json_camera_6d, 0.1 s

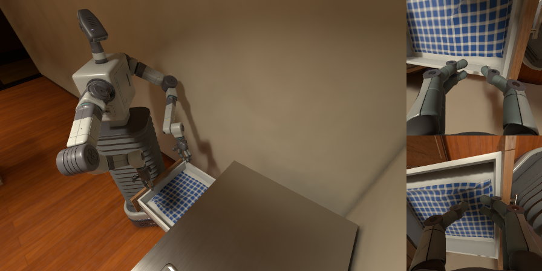R -325 319 1159, 18 84 51, -69 -27 68, 20, tips 0 -19 145, 12 18 147, -12 18 146. L -123 169 1314, 19 91 36, -71 -13 70, 24, tips 0 21 146, 12 -20 147, -12 -20 146. Camera 1747, -6 -77 -63
{"right": {"position": [-0.325, 0.319, 1.159], "rotation": [-0.706, 0.472, -0.529, -0.685, -0.266, 0.678], "gripper": 0.020, "thumb": [0.000, -0.019, 0.145], "index": [0.012, 0.018, 0.147], "middle": [-0.012, 0.018, 0.146]}, "left": {"position": [-0.123, 0.169, 1.314], "rotation": [-0.684, 0.384, -0.620, -0.705, -0.133, 0.696], "gripper": 0.024, "thumb": [0.000, 0.021, 0.146], "index": [0.012, -0.020, 0.147], "middle": [-0.012, -0.020, 0.146]}}

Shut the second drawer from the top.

{"right": {"position": [-0.325, 0.314, 1.156], "rotation": [-0.707, 0.473, -0.526, -0.647, -0.132, 0.751], "gripper": 0.020, "thumb": [0.000, -0.019, 0.145], "index": [0.012, 0.018, 0.147], "middle": [-0.012, 0.018, 0.146]}, "left": {"position": [-0.113, 0.134, 1.297], "rotation": [-0.695, 0.332, -0.638, -0.682, -0.026, 0.731], "gripper": 0.024, "thumb": [0.000, 0.021, 0.146], "index": [0.012, -0.020, 0.147], "middle": [-0.012, -0.020, 0.146]}}
